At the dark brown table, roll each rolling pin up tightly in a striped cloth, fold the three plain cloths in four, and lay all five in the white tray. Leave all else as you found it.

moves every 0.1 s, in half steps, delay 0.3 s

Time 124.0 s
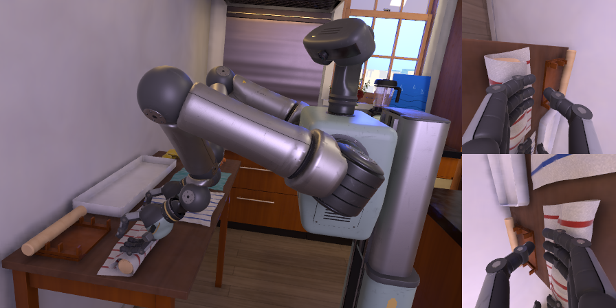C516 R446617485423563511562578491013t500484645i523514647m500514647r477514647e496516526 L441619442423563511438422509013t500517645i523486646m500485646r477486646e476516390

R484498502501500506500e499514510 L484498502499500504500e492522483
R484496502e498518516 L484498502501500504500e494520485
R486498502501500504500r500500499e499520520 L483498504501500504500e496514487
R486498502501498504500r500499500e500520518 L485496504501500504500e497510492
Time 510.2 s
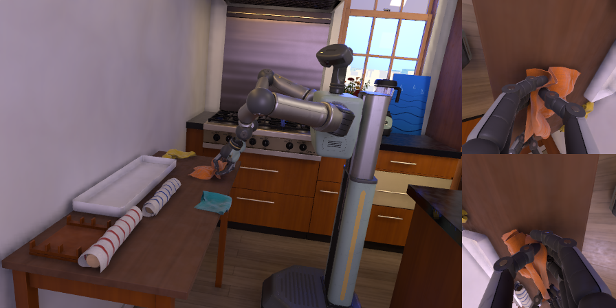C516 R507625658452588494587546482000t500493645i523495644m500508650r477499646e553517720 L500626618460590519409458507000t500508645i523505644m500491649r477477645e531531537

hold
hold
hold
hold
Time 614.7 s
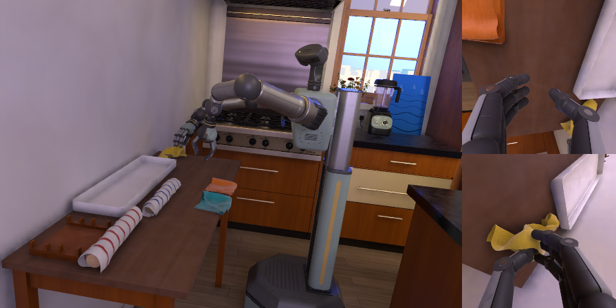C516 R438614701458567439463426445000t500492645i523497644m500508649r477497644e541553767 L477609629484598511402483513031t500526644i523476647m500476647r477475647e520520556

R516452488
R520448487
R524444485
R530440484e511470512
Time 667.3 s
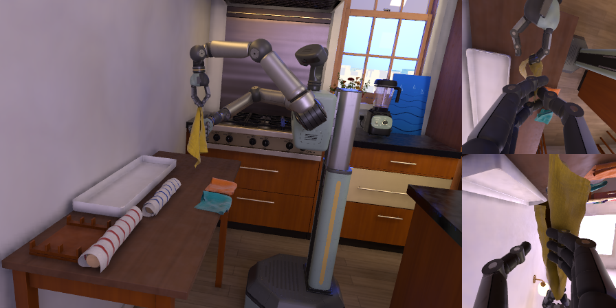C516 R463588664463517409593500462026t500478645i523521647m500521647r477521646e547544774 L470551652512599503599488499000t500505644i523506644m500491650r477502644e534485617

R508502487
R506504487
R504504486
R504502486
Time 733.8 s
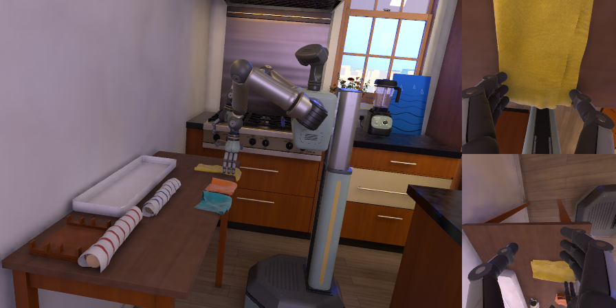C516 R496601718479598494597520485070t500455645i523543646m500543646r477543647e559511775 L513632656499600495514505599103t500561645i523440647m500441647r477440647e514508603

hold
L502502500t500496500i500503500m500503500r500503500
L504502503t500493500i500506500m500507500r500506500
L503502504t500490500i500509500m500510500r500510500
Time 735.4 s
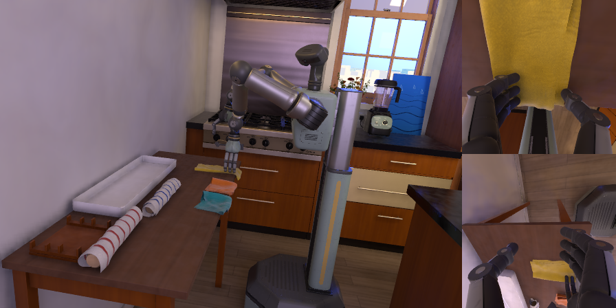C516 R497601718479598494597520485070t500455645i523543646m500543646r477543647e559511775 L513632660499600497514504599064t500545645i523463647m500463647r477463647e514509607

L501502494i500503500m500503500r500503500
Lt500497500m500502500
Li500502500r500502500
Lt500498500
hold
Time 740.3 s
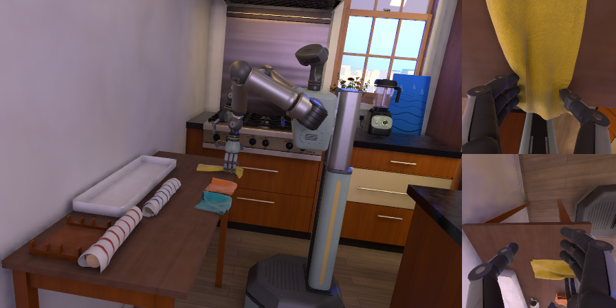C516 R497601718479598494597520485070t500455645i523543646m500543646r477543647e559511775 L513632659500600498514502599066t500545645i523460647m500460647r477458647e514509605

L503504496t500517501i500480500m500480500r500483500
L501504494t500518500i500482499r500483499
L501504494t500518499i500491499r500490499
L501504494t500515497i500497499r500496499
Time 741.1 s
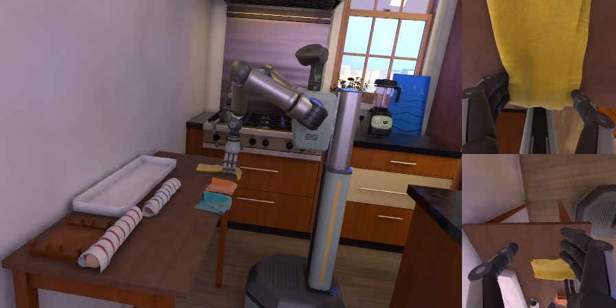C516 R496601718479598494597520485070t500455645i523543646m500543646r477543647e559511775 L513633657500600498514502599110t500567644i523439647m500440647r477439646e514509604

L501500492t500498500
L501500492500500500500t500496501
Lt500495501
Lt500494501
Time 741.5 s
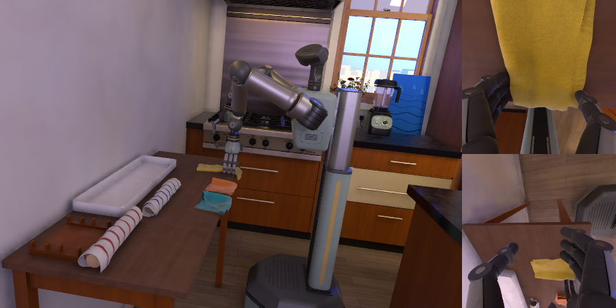C516 R497601718479598494597520485070t500455645i523543646m500543646r477543647e559511775 L513633656500600497514503599113t500571643i523439646m500439647r477439646e514509603

Lt500494502
Lt500494502
Lt500494502
Lt500494502
hold
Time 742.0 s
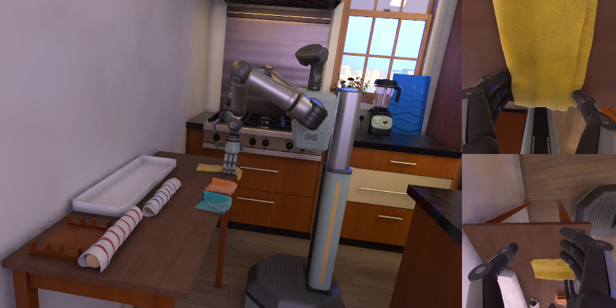C516 R497601718479598494597520485070t500455645i523543646m500543646r477543647e559511775 L513633656500600498514502599109t500566644i523439646m500439647r477439646e514509602

L503500496i500502500m500501499r500503500
L503492496500500502500t500494500i500506500m500504499r500506500
L501482496t500491500i500509500m500508500r500509500
L501476496502500500500t500490499i500506500m500506500r500506500
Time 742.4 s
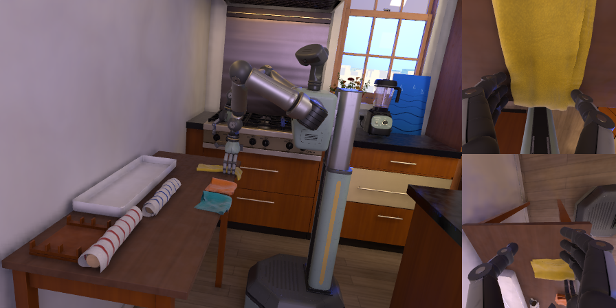C516 R497601718479598494597520485070t500455645i523543646m500543646r477543647e559511775 L513632656500600498514502599106t500563645i523439646m500440647r477439646e514509602

L502476498t500492499i500506500m500506500r500506500
L502480500500496500500t500494500i500505500m500505500r500505500
L502482500500492500500t500503501i500503501m500502501
L500484502500484500500t500504500i500502500m500502500
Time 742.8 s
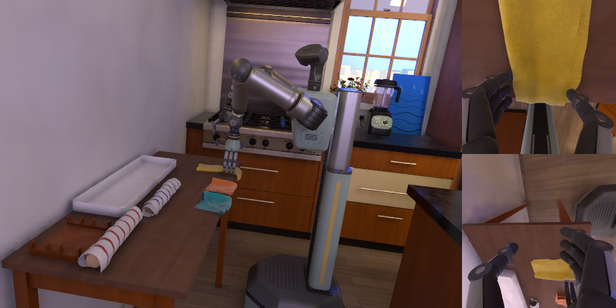C516 R497601718479598494597520485070t500455645i523543646m500543646r477543647e559511775 L513628656499600499514501599089t500554645i523447646m500447646r477447646e515506600

L500486502500478502500t500501500m500502500
L499486504502472502500t500499500m500500499
L499486504502468502500t500493500i500503500m500502500r500503500
L499488504502464502500t500497500i500501500m500501500r500500501e502498500
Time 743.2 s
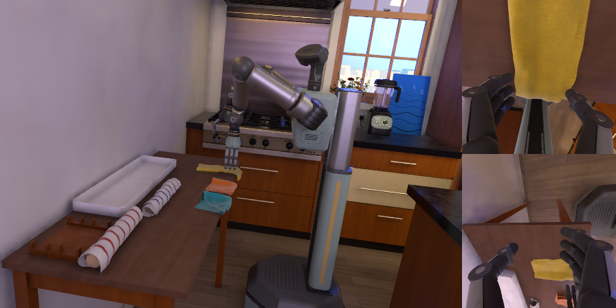C516 R496601718479598494597520485070t500455645i523543646m500543646r477543647e559511775 L513625656499600499503501600087t500555645i523450647m500450647r477451646e516504599

L499490504502464502500t500497499
L499492504502466502500t500499500i500499500r500499500
L498494502502468502500
L498496502502470502500
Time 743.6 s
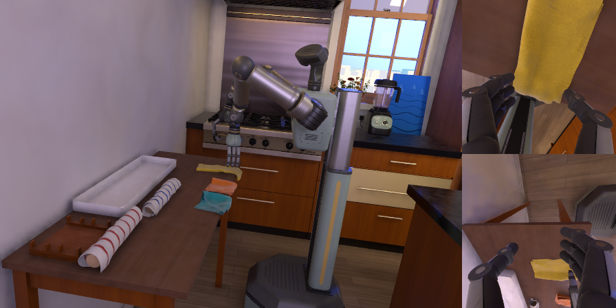C516 R497601718479598494597520485070t500455645i523543646m500543646r477543647e559511775 L512622658497600500477500597082t500551645i523452646m500451646r477451647e516504598

L500496502502470502500
L500496502502472502500
L500498502502472502500
L500498502502470502500
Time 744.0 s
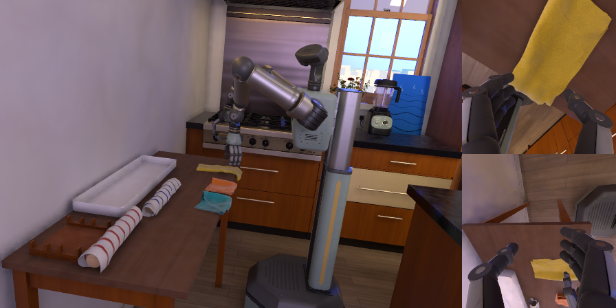C516 R496601718479598494597520485070t500455645i523543646m500543646r477543647e559511775 L511622659496600500454498589082t500551645i523451646m500451646r477451646e516505598

L498498502502470502500
L498498502502470502500
L498498502504472503500e500502502
L498496500504472503500
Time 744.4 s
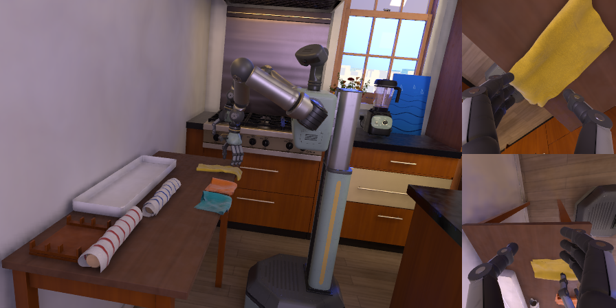C516 R497601718479598494597520485070t500455645i523543646m500543646r477543647e559511775 L511621659494600500436496576082t500551645i523451646m500451646r477451646e515506598

L498496500504470503500
L498498502504470503500
L498498502504470503500
L498498502504470503500
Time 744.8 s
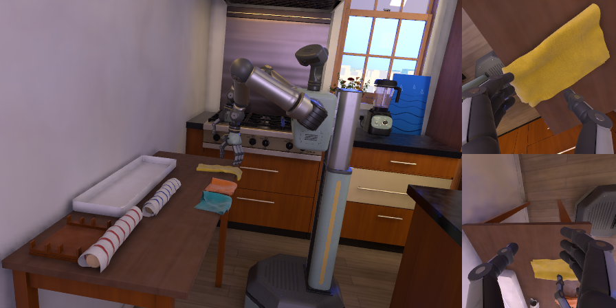C516 R497601718479598494597520485070t500455645i523543646m500543646r477543647e559511775 L510621660492600501420493560082t500551645i523451646m500451646r477451646e515507598

L498498500504468503500
L498498500504468503500
L498498500504468503500
L498498502503470504500
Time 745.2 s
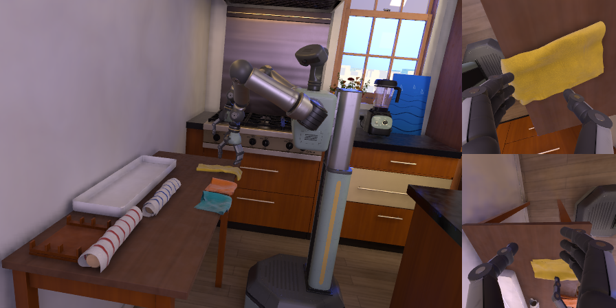C516 R496601718479598494597520485070t500455645i523543646m500543646r477543647e559511775 L509621661490600501409491540082t500551645i523451646m500451646r477451646e514508597

L498498500505472505500
L500500500504482503500
L500500498e499498504
hold
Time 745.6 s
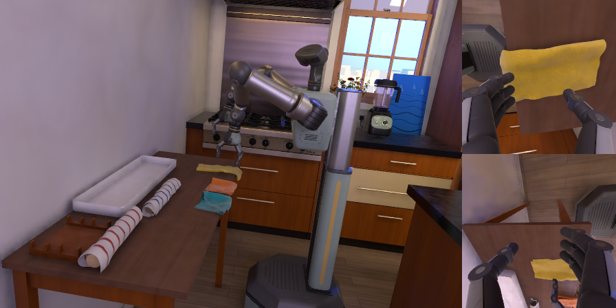C516 R496601718479598494597520485070t500455645i523543646m500543646r477543647e559511775 L508621661487599501402487517082t500551645i523451646m500451646r477451646e514510597

hold
hold
hold
B496500500
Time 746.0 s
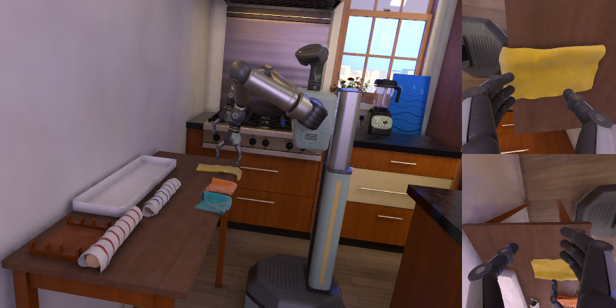C516 R497601718479598494597520485070t500455645i523543646m500543646r477543647e559511775 L508621661487599502402487514082t500551645i523451646m500451646r477451646e514509598

B483500500
B467500499
B456500499
B455500499
B463500500
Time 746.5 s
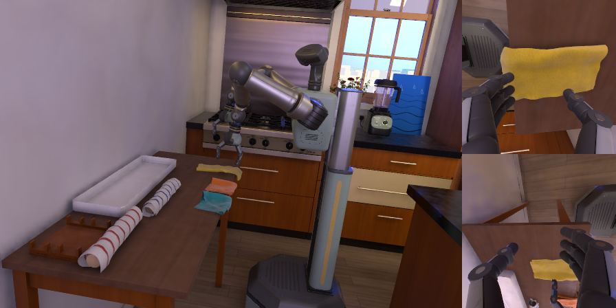C516 R500602718479598494597520485070t500455645i523543646m500543646r477543647e566511774 L511622661488599501402487514082t500551645i523451646m500451646r477451646e520509597

B479501500
hold
hold
hold
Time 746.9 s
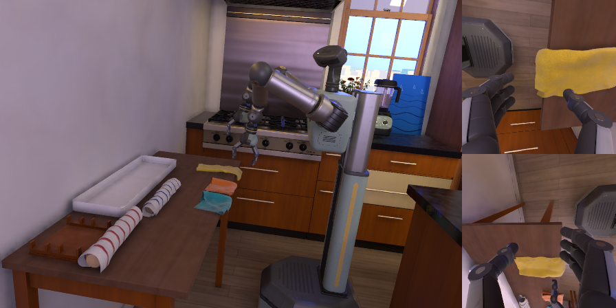C516 R521600715478597494596521485070t500455645i523543646m500543646r477543647e582511772 L532620658486599502402486515082t500551645i523451646m500451646r477451646e536509594

hold
hold
hold
hold
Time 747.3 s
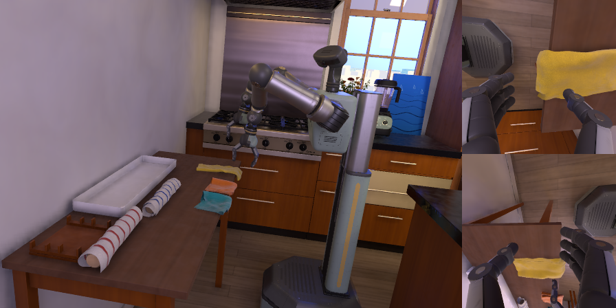C516 R517602715479598494597520484070t500455645i523543646m500543646r477543647e581511772 L528622658487599501402487515082t500551645i523451646m500451646r477451646e535509594

hold
hold
hold
L502500498502500512500
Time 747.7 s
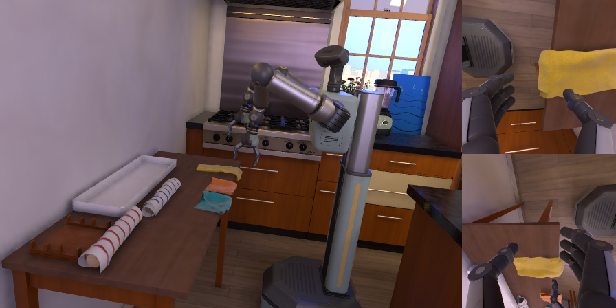C516 R519601715478597494597520484070t500455645i523543646m500543646r477543647e582511772 L530621658487599502402487515082t500551645i523451646m500451646r477451646e536509594

L498502500505500523500
L498504500504500527500
L496506499504500527500
L496508499504500527500
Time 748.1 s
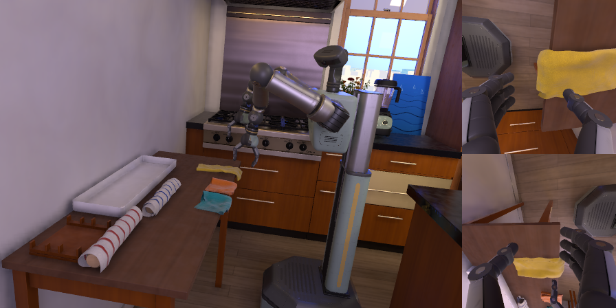C516 R519601715479598494597520484070t500455645i523543646m500543646r477543647e582511772 L530621658481598503403481515082t500551645i523451646m500451646r477451646e536509596

L498508500503498525500
L500508500503498523500
L500510498503500523500
L501514496503500525500
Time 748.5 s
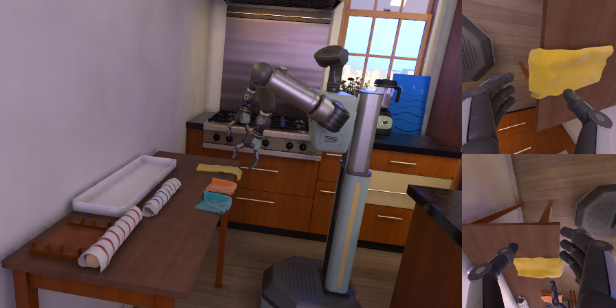C516 R519601715479598494597520484070t500455645i523543646m500543646r477543647e582511772 L528623658462592506409461513082t500551645i523451646m500451646r477451646e536509603

L502514498503500523500
L504516499503500523500
L502516498503500523500e513522570
L502518498504500519500e514526564
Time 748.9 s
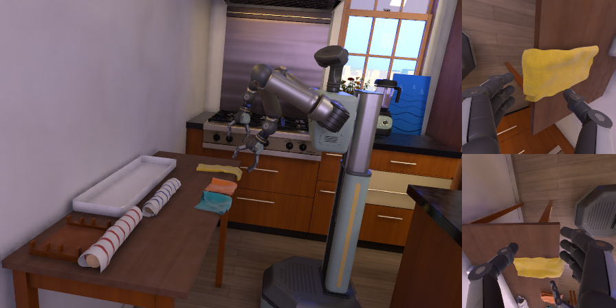C516 R519601715479598494597520484070t500455645i523543646m500543646r477543647e581511772 L527626658446584507417446512082t500551645i523451646m500451646r477451646e537512614

L502518498502500514500e511526552
L502520498503500510500
L500520498501500508500
L500520498501500506500
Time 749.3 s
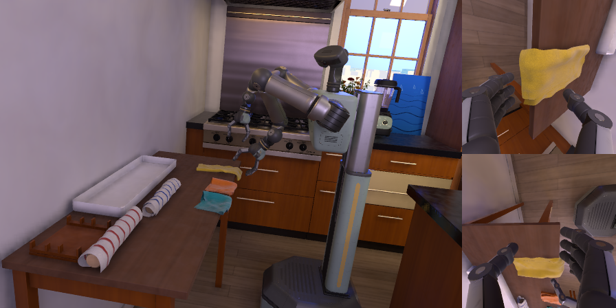C516 R519601715479598494597520484070t500455645i523543646m500543646r477543647e581511772 L527629659434575509426433511082t500551645i523451646m500451646r477451646e540517628

L502520498501500504500
L501520496499500504500
L500520498
L500512498
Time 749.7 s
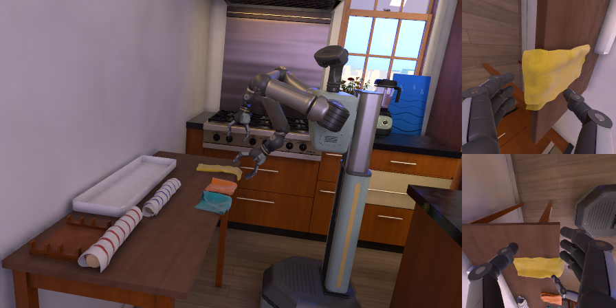C516 R519601715479598494597520484070t500455645i523543646m500543646r477543647e581511772 L526634659430571510430429510082t500551645i523451646m500451646r477451646e541522634

hold
L502498498502500500500
hold
hold
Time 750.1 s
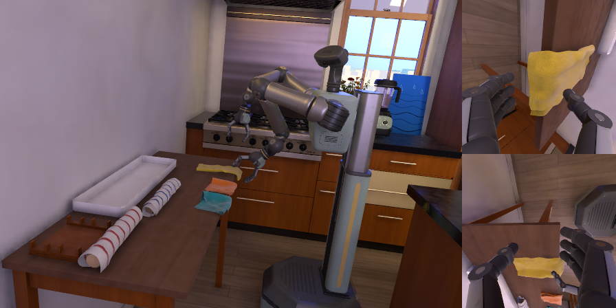C516 R519601715479598494597520484070t500455645i523543646m500543646r477543647e581511772 L526637659429570510431428511082t500551645i523451646m500451646r477451646e541525636

L490502501
L480504501
L476502501
L478500501
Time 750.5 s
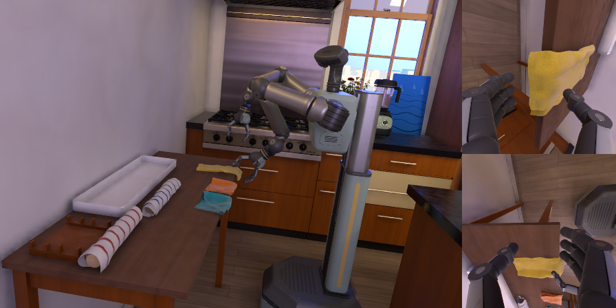C516 R519601715479598494597520484070t500455645i523543646m500543646r477543647e581511772 L526637659429570511431428510082t500551645i523451646m500451646r477451646e541525635

L480498501
L482498500e487506474
L484498500e484512470
L484498500e484512468
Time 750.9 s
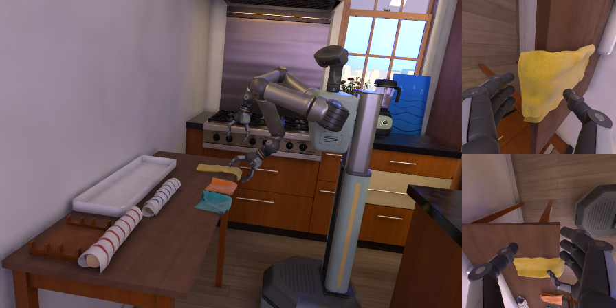C516 R519601715479598494597520484070t500455645i523543646m500543646r477543647e581511772 L520638660429570511431428510082t500551645i523451646m500451646r477451646e539525630

L486496500e489508476
L492496499e494502485
L498490500
L502486498
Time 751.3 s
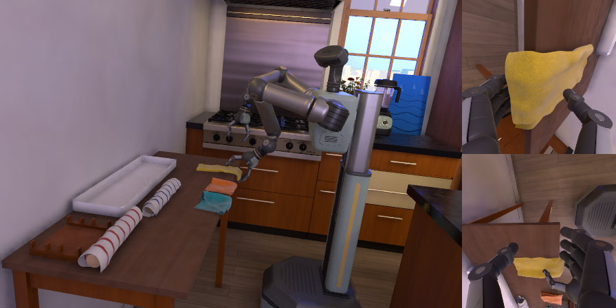C516 R519601715479598494597520484070t500455645i523543646m500543646r477543647e582511772 L516638660429570510431428510082t500551645i523451646m500451646r477451646e536527625

L504484497
L508486497
L510488497
L510488497
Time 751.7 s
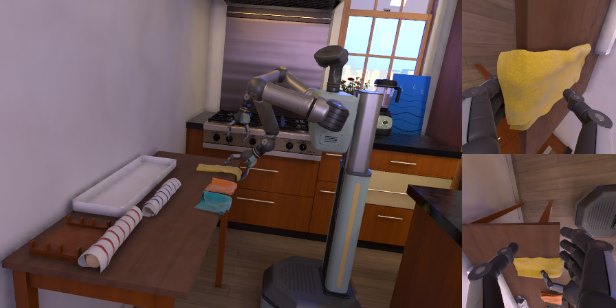C516 R519601715479598494597520484070t500455645i523543646m500543646r477543647e581511772 L516636660429570511431428510082t500551645i523451646m500451646r477451646e536525623

L508484497e507484505
L506482497e513480512
L504482499
L502484498
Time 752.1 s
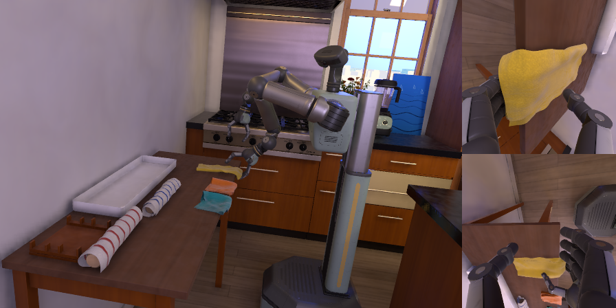C516 R519601715479598494597520484070t500455645i523543646m500543646r477543647e581511772 L517633660429570511431428510082t500551645i523451646m500451646r477451646e537522624

L503486496
L503490496
L502494498
hold
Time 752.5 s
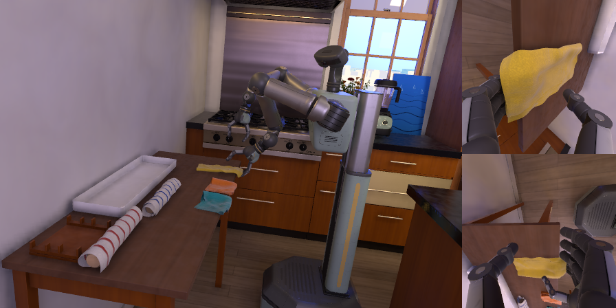C516 R519601715479598494597520484070t500455645i523543646m500543646r477543647e581511772 L518630660429570511431428510082t500551645i523451646m500451646r477451646e538518624

hold
Lt500498500i500502500m500502500r500502500
L504500499t500495500i500505500m500505500r500506500
L506500497m500505500
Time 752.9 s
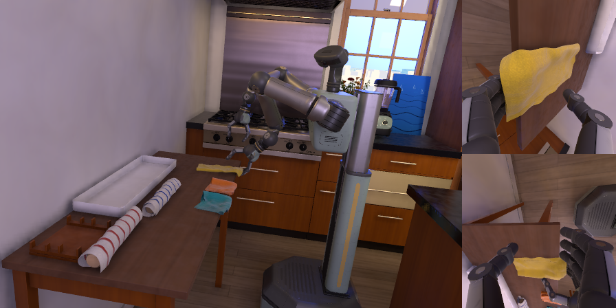C516 R519601715479598494597520484070t500455645i523543646m500543646r477543647e581511772 L518629660429570511431428510081t500550645i523451646m500451646r477451646e538518624

L508502497i500505500m500505500r500506500
Li500505500m500505500r500505500
L506500497t500498500i500505500m500505500r500505500
L506500497t500497500i500505500m500505500r500505500
L506502499t500496500i500505500m500505500r500505500
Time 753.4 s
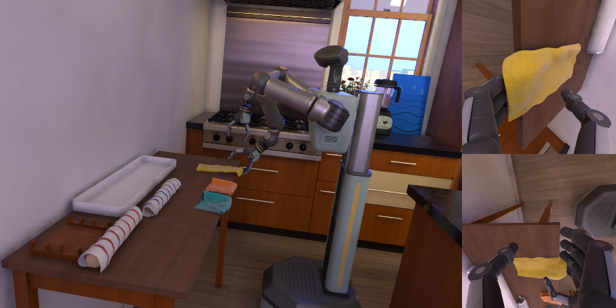C516 R519601715479598494597520484070t500455645i523543646m500543646r477543647e581511772 L519629660429570511431428510071t500546645i523457646m500457646r477458646e538519625

L506502499t500496500i500505500m500505500r500505500
L506502497t500495500i500505500m500505500r500505500
L506500497t500495500i500505500m500505500r500505500
L506500497t500495500i500505500m500505500r500505500
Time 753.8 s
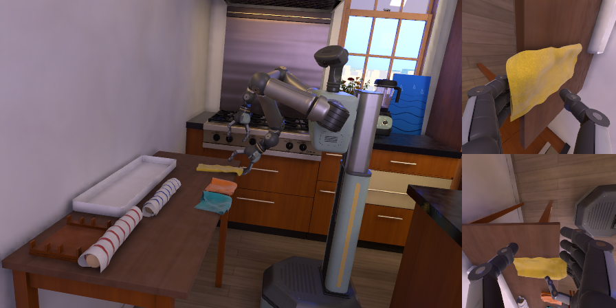C516 R519601715479598494597520484070t500455645i523543646m500543646r477543647e581511772 L519630660429570511431428510063t500543645i523463646m500463646r477464646e538519626

L506500497t500495500i500505500m500505500r500505500
L506502497t500495500i500505500m500505500r500505500
L506502499t500495500i500505500m500505500r500505500
L506500499t500495500i500505500m500505500r500505500
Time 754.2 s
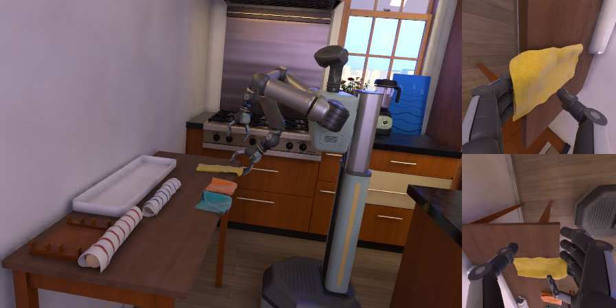C516 R519601715479598494597520484070t500455645i523543646m500543646r477543647e581511772 L520630659429570511431428510052t500538645i523468647m500468646r477469646e539520627

L506500497t500495500i500505500m500505500r500505500
L506500497t500495500i500505500m500505500r500505500
L506502497t500495500i500505500m500505500r500505500
L506504497t500495500i500505500m500505500r500505500
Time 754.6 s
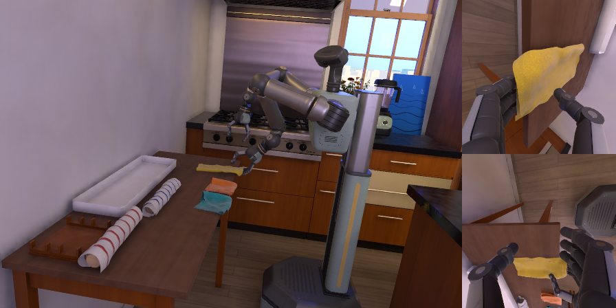C516 R519601715479598494597520484070t500455645i523543646m500543646r477543647e581511772 L521631659429570511431428510041t500533645i523474647m500474646r477475646e539520628

L506504497t500495500i500505500m500505500r500505500
L506504497t500494500i500505500m500505500r500505500
L508504497t500494500i500505500m500505500r500505500
Lt500495500i500505500m500505500r500505500
